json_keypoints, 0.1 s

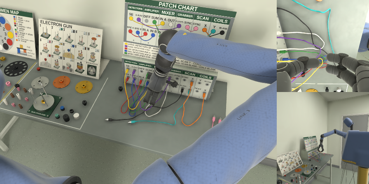R 706 -170 1009, 1 18 -98, -100 6 0, 15, tips 0 -19 158, 15 17 160, -15 18 160. Base. Camera 24 -310 1843, 63 19 -75, 29 -96 0
{"arm": {"points": [704.5, -192.0, 1126.7, 723.2, -171.4, 1008.7, 688.7, -169.3, 1008.7], "thumb": [0.0, -19.4, 158.3], "index": [15.2, 17.3, 160.1], "middle": [-15.2, 18.0, 160.3]}, "base": [0.0, 0.0, 0.000]}

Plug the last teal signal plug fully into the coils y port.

{"arm": {"points": [682.8, -158.3, 1127.3, 694.7, -133.3, 1009.3, 661.5, -140.6, 1009.3], "index": [15.2, 17.1, 159.9], "middle": [-15.2, 18.3, 160.1]}}
